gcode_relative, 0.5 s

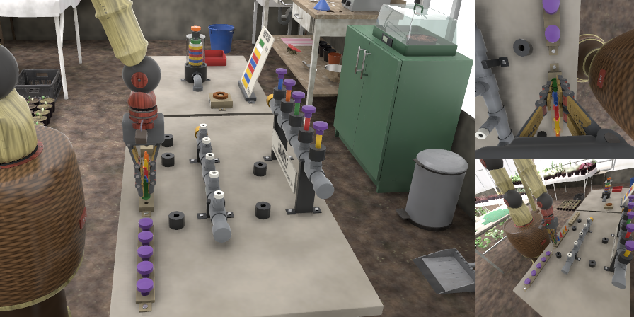R 360 -5 64, -1 0 -100, -100 -10 1, 9. Camera 505 -1079 697, 6 89 -46, 100 -5 4

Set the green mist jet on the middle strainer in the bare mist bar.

G91 G1 X46.2 Y33.0 Z61.7 A0.0 B0.0 C0.0 S6.8
